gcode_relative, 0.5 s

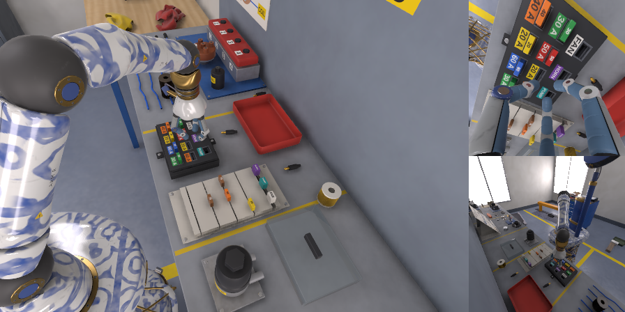R 371 384 88, 2 1 -100, 97 24 2, 28, tips 0 -22 147, 19 11 146, -19 11 147. Camera 384 -188 677, 13 62 -77, 99 -14 5

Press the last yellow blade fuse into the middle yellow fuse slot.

G91 G1 X64.1 Y-102.1 Z0.2 A-0.3 B0.4 C0.0 S27.8
